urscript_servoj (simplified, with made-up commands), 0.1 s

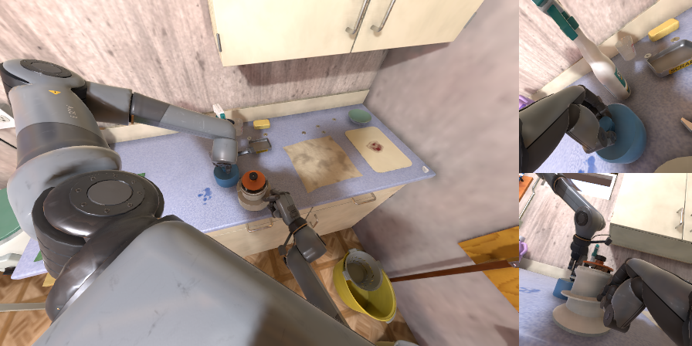R joints -3 15 -55 92 -20 15 46, 392 165 64, 21 81 -55, 53 38 76, 0, tips 23 42 81, 23 44 122, 6 44 75, -13 40 67. L joints 60 91 -88 119 -135 72 -60, 429 384 74, 0 0 -100, -47 -88 0, 22, tips 17 -25 123, 25 -64 124, 6 -63 124, -14 -43 56. Torso joints 783. Base. Head 30 54. Camera 113 36 648, 51 29 -81, 50 -87 0
right: servoj([-0.0610, 0.2595, -0.9668, 1.6046, -0.3553, 0.2623, 0.7979])
right: rq_move(255)
right: set_thumb([0.023, 0.042, 0.081])
right: set_index([0.023, 0.044, 0.122])
right: set_middle([0.006, 0.044, 0.075])
right: set_ring([-0.013, 0.040, 0.067])
left: servoj([1.0421, 1.5952, -1.5426, 2.0706, -2.3616, 1.2652, -1.0442])
left: rq_move(197)
left: set_thumb([0.017, -0.025, 0.123])
left: set_index([0.025, -0.064, 0.124])
left: set_middle([0.006, -0.063, 0.124])
left: set_ring([-0.014, -0.043, 0.056])
set_torso([0.783])
set_base([0.000, 0.000, 0.0000])
set_head([0.5231, 0.9414])

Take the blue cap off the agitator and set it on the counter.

right: servoj([-0.0607, 0.2559, -0.9659, 1.5972, -0.3553, 0.2630, 0.7942])
right: set_thumb([0.024, 0.044, 0.080])
right: set_index([0.023, 0.038, 0.120])
right: set_middle([0.006, 0.043, 0.075])
left: servoj([1.0724, 1.6506, -1.5193, 2.1154, -2.3199, 1.2735, -1.0999])
left: rq_move(124)
left: set_thumb([0.017, -0.014, 0.123])
left: set_index([0.027, -0.080, 0.124])
left: set_middle([0.006, -0.081, 0.124])
left: set_ring([-0.014, -0.040, 0.063])
set_base([0.000, 0.000, 0.0003])
